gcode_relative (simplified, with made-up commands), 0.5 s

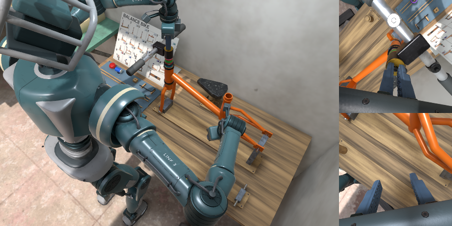R 317 -426 259, 26 26 -93, 71 -70 0, 54. L 456 -88 458, 0 0 -100, 84 54 0, 8. Base. Camera -185 -549 1106, 47 33 -82, 58 -81 0

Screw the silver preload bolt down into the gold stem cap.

T2 G91 G1 X-0.4 Y0.0 Z-0.1 A-0.1 B0.0 C-0.3 S23.4
